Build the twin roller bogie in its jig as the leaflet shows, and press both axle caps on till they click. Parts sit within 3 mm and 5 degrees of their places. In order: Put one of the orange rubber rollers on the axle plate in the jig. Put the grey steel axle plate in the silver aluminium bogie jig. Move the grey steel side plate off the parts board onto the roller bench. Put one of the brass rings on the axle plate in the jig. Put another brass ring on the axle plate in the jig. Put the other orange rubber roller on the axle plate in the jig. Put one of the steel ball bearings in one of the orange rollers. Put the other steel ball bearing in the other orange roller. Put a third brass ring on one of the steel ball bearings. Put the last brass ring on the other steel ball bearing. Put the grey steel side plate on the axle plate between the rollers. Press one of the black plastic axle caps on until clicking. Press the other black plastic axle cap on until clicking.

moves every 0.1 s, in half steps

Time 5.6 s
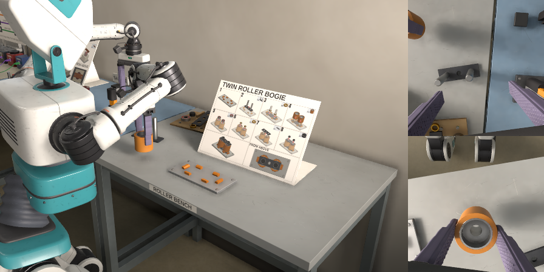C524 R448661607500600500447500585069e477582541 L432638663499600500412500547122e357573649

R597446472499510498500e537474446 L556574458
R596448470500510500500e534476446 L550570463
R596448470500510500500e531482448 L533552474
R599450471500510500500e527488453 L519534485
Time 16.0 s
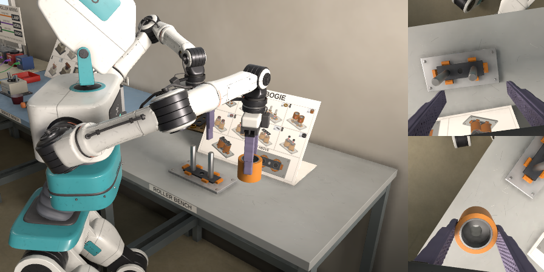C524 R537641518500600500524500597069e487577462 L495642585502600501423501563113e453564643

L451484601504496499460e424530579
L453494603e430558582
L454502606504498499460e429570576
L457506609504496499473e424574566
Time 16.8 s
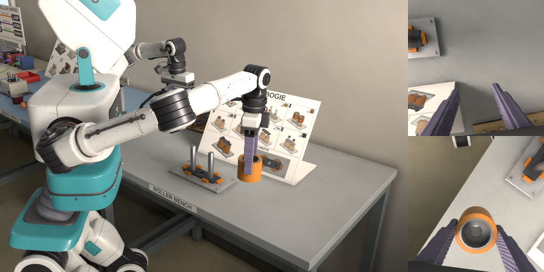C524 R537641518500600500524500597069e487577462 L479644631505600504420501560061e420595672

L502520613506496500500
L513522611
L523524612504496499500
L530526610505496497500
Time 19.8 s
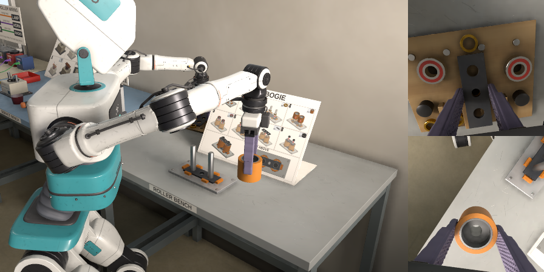C524 R537641518500600500524500597069e487577462 L501675701506598516415497552046e424603672

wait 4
L497488495
L494472486498500501500
L486456461496500501500
L477450433493500502500
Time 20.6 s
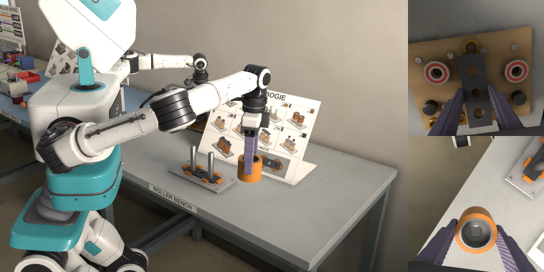C524 R537641518499600500524500597069e487577462 L500670697506599515415497552046e422603672

L466462412491500504500
L461482400490500506500
L458500395490502506500
L459512393491502504500
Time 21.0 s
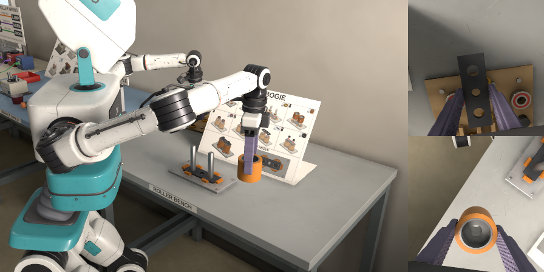C524 R537641518499600500524500597069e487577462 L492666676503600509415498553046e415606673

L461524394489500503500
L462532398488500505500
L468540414490500506500
L476544435493500504500
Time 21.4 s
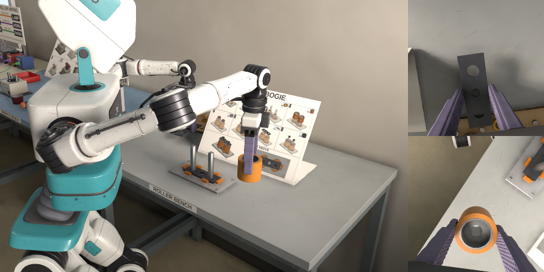C524 R537641518500600500524500597069e487577462 L485672655501600503415499553046e412609673

L487538465
L495530488496500499510
L499516498498500499500
L498504499
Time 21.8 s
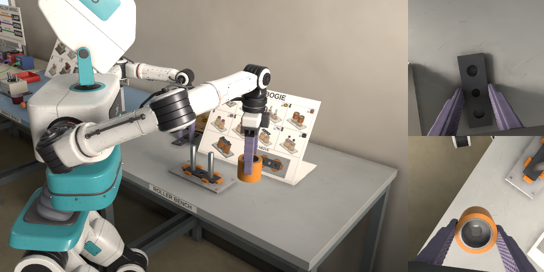C524 R537641518500600500524500597069e487577462 L483679651500600500415500553046e411610673

L500500500
hold
hold
hold
hold
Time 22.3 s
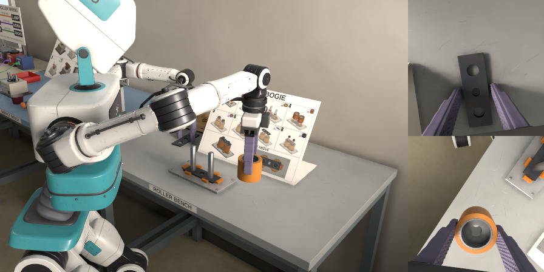C524 R537641518500600500524500597069e487577462 L483679651500600500415500553056e411610673

L501488504
L503476511
L512464532
L521458558500500500488
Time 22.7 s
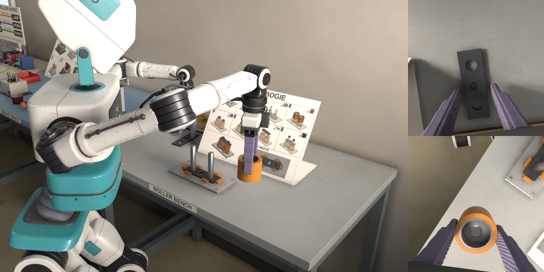C524 R537641518500600500524500597069e487577462 L484675654500600500415500553056e411609673

L529460576
L534466586
L535474591
L536480593
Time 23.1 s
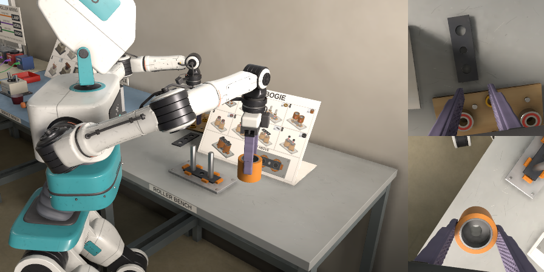C524 R537641518500600500524500597069e487577462 L491667672500600499415500553044e416606673

L536486595
L536490595e550472491
L535498591e553472488
L532504579e549482487
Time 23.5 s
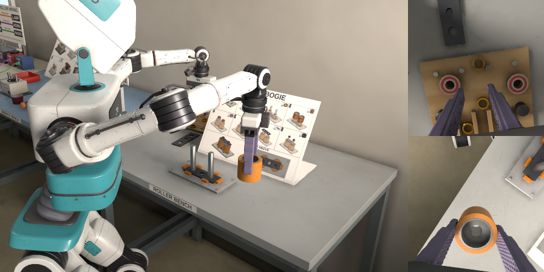C524 R537641518500600500524500597069e487577462 L499665692500600499415500553044e427601671

L520514553502498499500e538492490
L510516530
L505510514
L501504504
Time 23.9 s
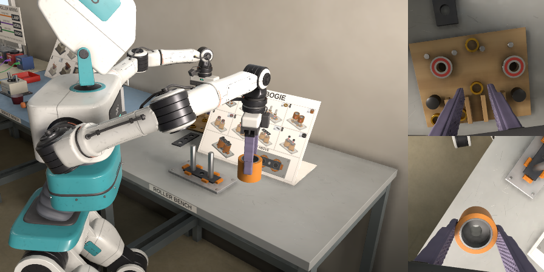C524 R537641518500600500524500597069e487578462 L502667700500600499415500552044e433600670

hold
hold
hold
L500508500
L500520500
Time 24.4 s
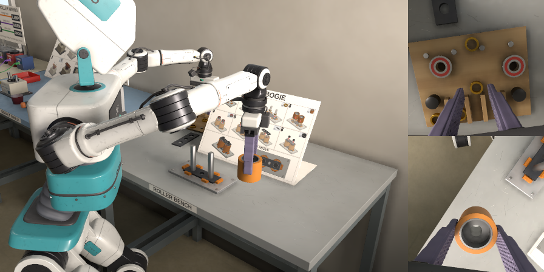C524 R537641518500600500524500597069e487577462 L502668700500600500415500552044e433600670

L499532502
L499538502
L499532502
L500522500500500500460
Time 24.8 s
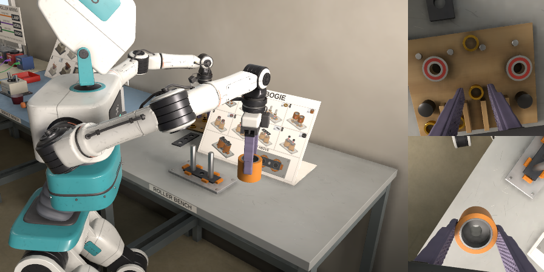C524 R537641518500600500524500597069e487578462 L502675701500600500415500552044e433602670

L500512500500500500460
L500506500500500500460
hold
L500500500500500500471
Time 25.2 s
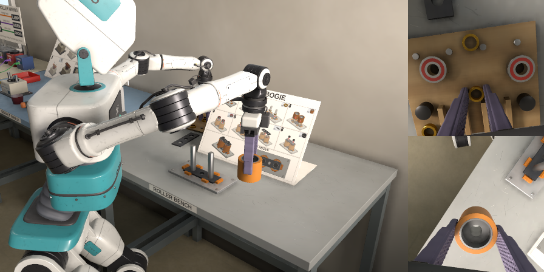C524 R537641518500600500524500597069e487578462 L502677701500600500415500552028e434602670

hold
hold
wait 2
R507494496500502500500 L498490491500498500500
R515492490 L494478478500494500500
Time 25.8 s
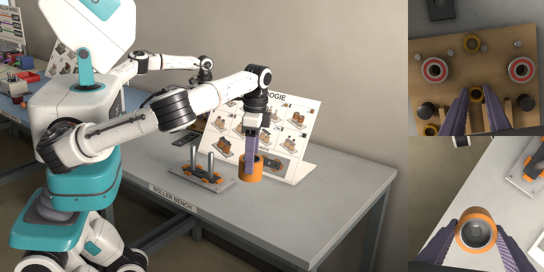C524 R538641517499600500525500597069e487578462 L502676699500600500414500551028e433602670

R528494481500506500500 L484468452500490500500
R536496477501508498500 L475464427500486500500
R531498479501506498500 L466464412500484500500
R520500487499504498500 L460468404498482501500
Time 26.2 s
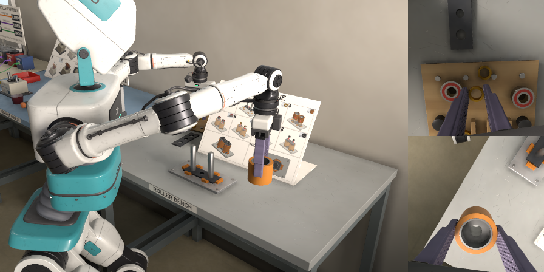C524 R545641513500600500529500596069e488579463 L496668683501600501409500542028e422604672

R510500494 L457470401498480501500
L459472400498480501500
L460474396498482501500
L463476394498482501500
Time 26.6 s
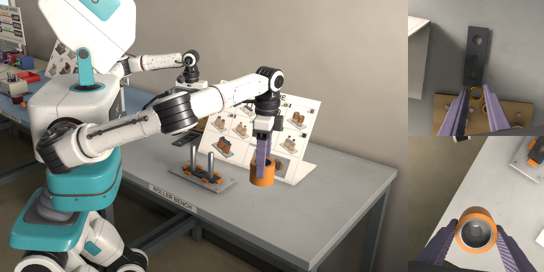C524 R546641512500600499530500595069e489580464 L488662661501600502404501528028e414607673

L469476394498480501500
L476476394497480503500
L484478392497480503500
L491480390498480501500e544460491
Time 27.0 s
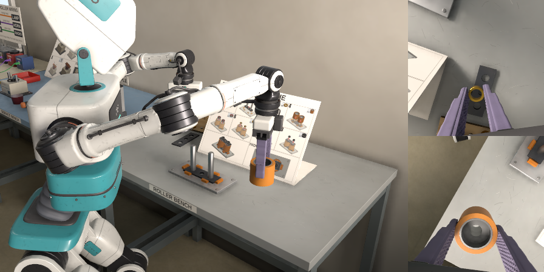C524 R546641512500600499530500595069e489580464 L484657638500600501401500513028e417605673

L502480388498480501500
L512478389498480501500
L522482390496480501500
L532482393496480499500
